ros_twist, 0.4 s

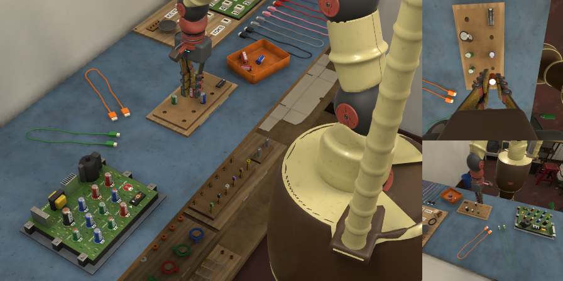R 546 -233 862, 1 0 -100, -99 11 -1, 16. Camera -86 982 1961, 31 -66 -69, -90 -44 1

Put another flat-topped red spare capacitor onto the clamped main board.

twist: {linear: {x: 0.008, y: 0.224, z: 0.066}, angular: {x: -0.01, y: 0.01, z: 0.87}}
gripper: {position: 0.000}
